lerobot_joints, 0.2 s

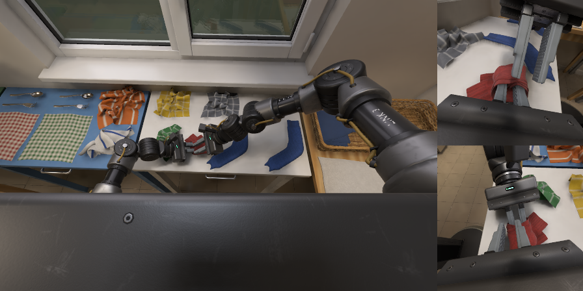R joints 71 9 -125 90 -8 -4 -124, 423 91 869, -4 71 -70, 97 20 14, 22. L joints 7 15 -9 79 -67 -9 171, 448 89 823, 25 -86 -44, -97 -20 -15, 13. Torso joints 865. Base. Head 0 64. Camera 111 0 1539, 44 0 -90, 0 -100 0
{"right_j1.pos": 71.5, "right_j2.pos": 9.3, "right_j3.pos": -124.6, "right_j4.pos": 89.7, "right_j5.pos": -8.3, "right_j6.pos": -3.6, "right_j7.pos": -123.7, "right_grip.pos": 20, "left_j1.pos": 7.4, "left_j2.pos": 15.1, "left_j3.pos": -9.2, "left_j4.pos": 78.8, "left_j5.pos": -67.4, "left_j6.pos": -9.2, "left_j7.pos": 170.9, "left_grip.pos": 12, "t1.pos": 864.7, "forward.pos": 0.0, "left.pos": 0.0, "turn_left.pos": 0.0, "pan.pos": 0.1, "tilt.pos": 64.2}

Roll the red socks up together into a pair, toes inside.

{"right_j1.pos": 70.8, "right_j2.pos": 8.4, "right_j3.pos": -124.6, "right_j4.pos": 88.3, "right_j5.pos": -8.2, "right_j6.pos": -3.3, "right_j7.pos": -123.9, "right_grip.pos": 20, "left_j1.pos": 7.4, "left_j2.pos": 15.0, "left_j3.pos": -9.3, "left_j4.pos": 78.7, "left_j5.pos": -67.4, "left_j6.pos": -9.3, "left_j7.pos": 170.9, "left_grip.pos": 16, "t1.pos": 864.5, "forward.pos": 0.0, "left.pos": 0.0, "turn_left.pos": 0.0, "pan.pos": 0.0, "tilt.pos": 64.2}
